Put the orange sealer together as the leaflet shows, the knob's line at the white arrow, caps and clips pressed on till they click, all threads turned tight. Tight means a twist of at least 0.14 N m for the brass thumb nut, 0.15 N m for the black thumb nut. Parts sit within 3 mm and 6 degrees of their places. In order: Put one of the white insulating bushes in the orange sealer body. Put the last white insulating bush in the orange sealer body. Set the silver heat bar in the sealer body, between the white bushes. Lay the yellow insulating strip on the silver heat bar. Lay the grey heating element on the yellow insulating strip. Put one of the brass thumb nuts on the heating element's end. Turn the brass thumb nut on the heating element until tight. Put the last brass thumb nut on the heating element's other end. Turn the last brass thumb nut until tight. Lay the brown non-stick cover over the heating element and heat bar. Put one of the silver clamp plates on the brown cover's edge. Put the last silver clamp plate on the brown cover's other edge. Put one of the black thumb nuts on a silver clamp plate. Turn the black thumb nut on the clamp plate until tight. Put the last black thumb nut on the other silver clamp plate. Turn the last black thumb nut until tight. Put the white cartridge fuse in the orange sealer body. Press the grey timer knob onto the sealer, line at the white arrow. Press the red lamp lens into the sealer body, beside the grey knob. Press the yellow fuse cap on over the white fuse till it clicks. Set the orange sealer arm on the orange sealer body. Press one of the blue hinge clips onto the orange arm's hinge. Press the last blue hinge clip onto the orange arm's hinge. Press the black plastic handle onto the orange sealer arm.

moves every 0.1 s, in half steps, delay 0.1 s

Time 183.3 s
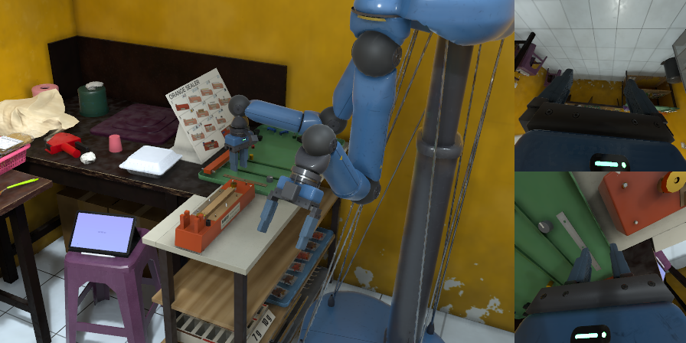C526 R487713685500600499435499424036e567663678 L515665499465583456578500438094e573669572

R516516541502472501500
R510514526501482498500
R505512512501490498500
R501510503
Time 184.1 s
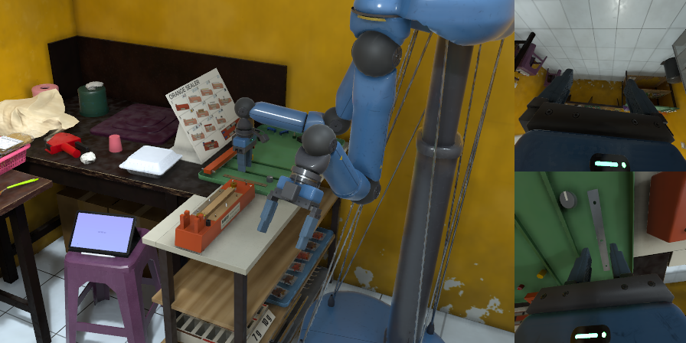C526 R492719696500600500456500410036e570664681 L515665499465583456578500438094e573669572

hold
hold
hold
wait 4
R501520498499502502494
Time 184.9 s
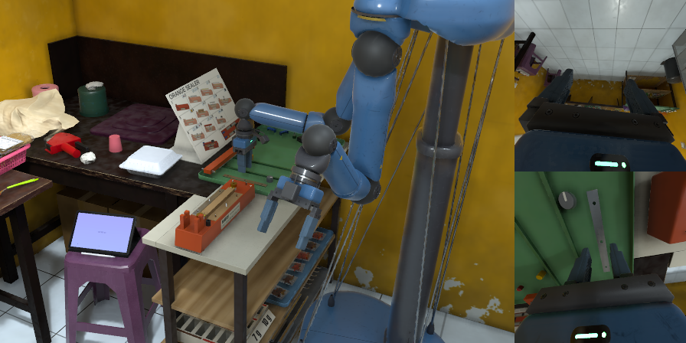C526 R492720696500600500456500410036e570664681 L515665499465583456578500438094e573669572

R501540496
R503542497
R501534498
R501528498
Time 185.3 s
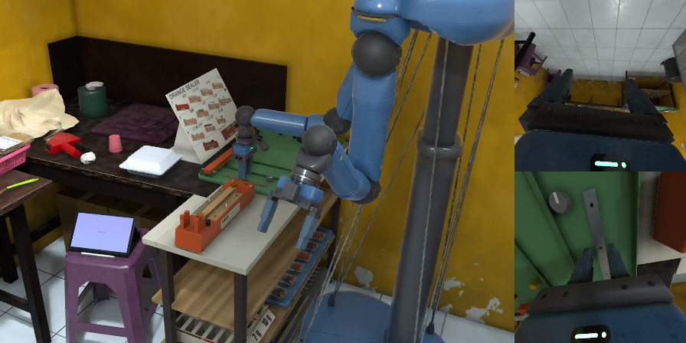C526 R492727695500600500455499411030e571665680 L515665499465583456578500438094e573669572

R500520500
R500512500
hold
hold
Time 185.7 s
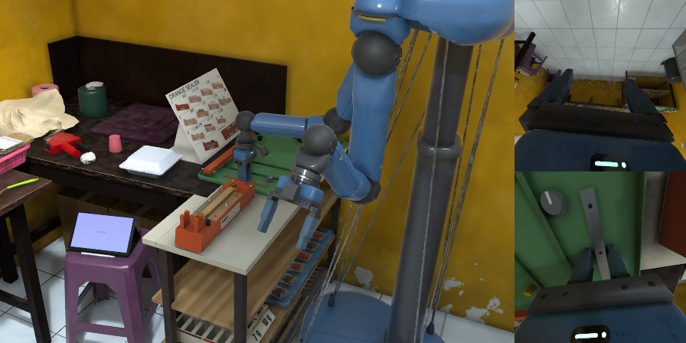C526 R492731695499600500455500411030e570665680 L515665499465583456578500438094e573669572

hold
R500502500500500500483
hold
hold
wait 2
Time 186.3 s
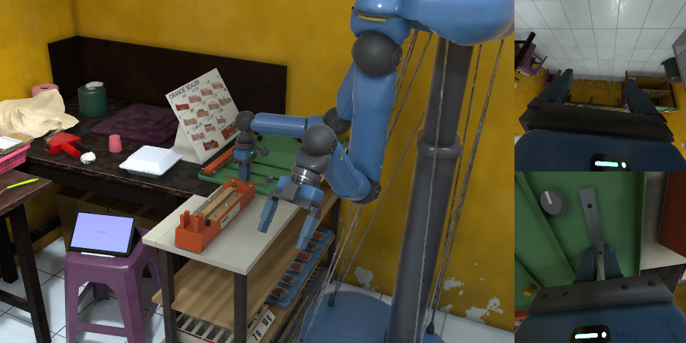C526 R492731695500600500455500411018e570665680 L515665499465583456578500438094e573669572

hold
R500502500500500500494
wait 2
R501480498
R500454494500496500500
R494434473500482500500
R491424449500468500500
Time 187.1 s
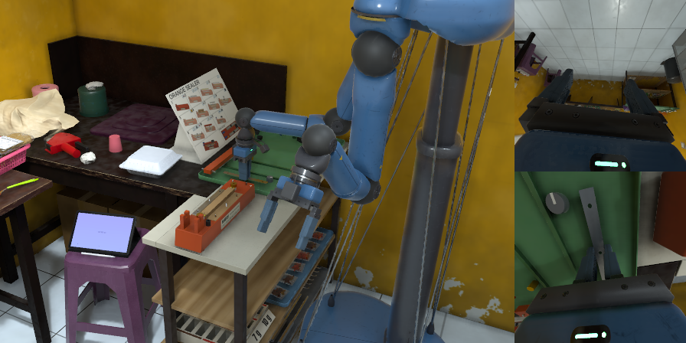C526 R492726694499600500456500410018e571665680 L515665499465583456578500438094e573669572

R487428429500454500500
R484440413500446500500
R480452403499440497500
R479460401499436497500
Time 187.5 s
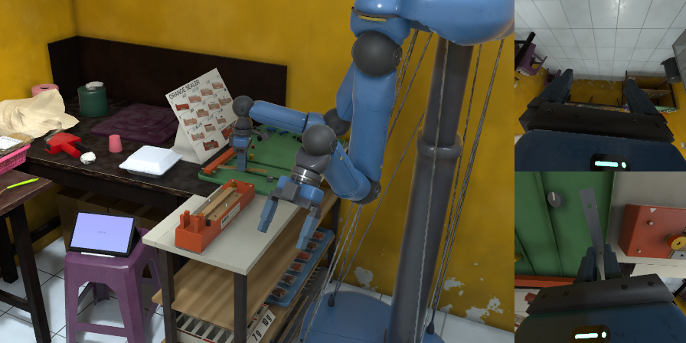C526 R489711679499600500488500401018e569664676 L515665499465582456578500438094e573669572

R480468397500436500500
R481472395499436502500
R481478395498434499500
R481486395498432499500
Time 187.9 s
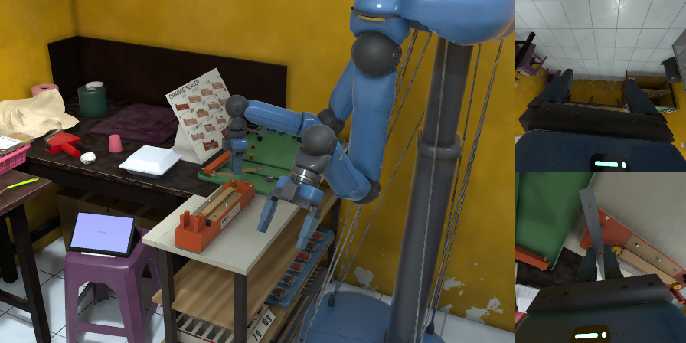C526 R484703657499600500537500407018e562661669 L515665499465583456578500438094e573669572

R481494395498432499500
R482500398500436500500
R484510411499446502500
R487520431497456501500
